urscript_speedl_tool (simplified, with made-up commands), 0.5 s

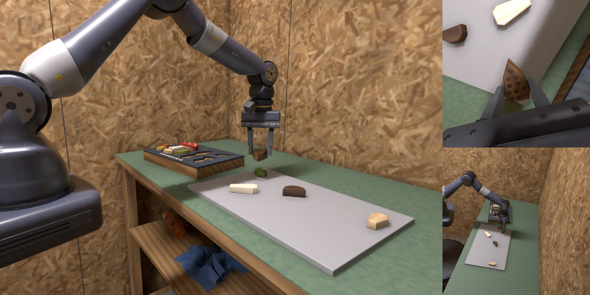R 118 189 813, 1 100 0, -97 1 22, 44. Camera 286, 0 22 98, 100 0 0

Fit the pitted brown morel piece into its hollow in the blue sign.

speedl(in_tool([-0.098, 0.136, -0.007, 0.00, 0.00, -1.62]), a=5)
rq_move(172)
